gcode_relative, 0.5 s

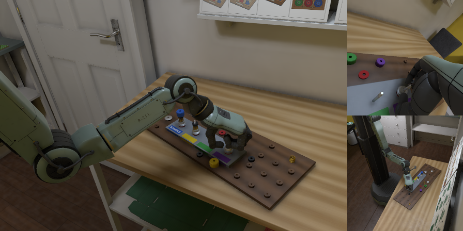R 635 -112 845, 0 0 -100, 78 -62 0, 15, tips 22 32 129, 23 81 130, 8 52 89, -13 48 80. Base. Camera 142 -632 1473, 43 70 -57, 80 -58 -12

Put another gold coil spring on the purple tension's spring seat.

G91 G1 X33.0 Y-43.0 Z56.1 A-0.1 B-0.2 C9.4 S11.5
M100 (thumb) 0.0 1.9 0.1
M100 (index) 0.0 -2.9 0.0
M100 (middle) 0.0 -0.1 1.5
M100 (ring) -1.0 0.0 -0.1
